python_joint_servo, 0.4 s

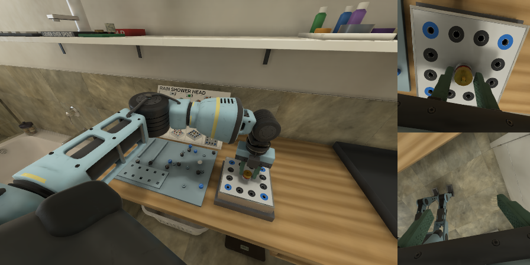R joints 30 115 17 123 -55 96 -143, 315 -387 316, 0 0 -100, 0 -100 0, 110. L joints 115 18 -98 83 94 -84 74, 535 66 99, 0 0 -100, 18 -98 0, 36. Torso joints 448. Base. Head 32 36. Camera 164 46 517, 69 43 -59, 53 -85 0
right.servo_j([0.521, 2.006, 0.299, 2.150, -0.963, 1.677, -2.495])
right.gripper.move(0.110)
left.servo_j([2.006, 0.319, -1.705, 1.448, 1.638, -1.464, 1.298])
left.gripper.move(0.036)
torso.move(0.448)
base.move(0.000, 0.000, 0.000)
head.move(0.559, 0.627)

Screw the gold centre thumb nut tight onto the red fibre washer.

right.servo_j([0.514, 2.005, 0.296, 2.152, -0.967, 1.672, -2.494])
left.servo_j([2.007, 0.315, -1.718, 1.442, 1.644, -1.453, 2.173])
torso.move(0.449)
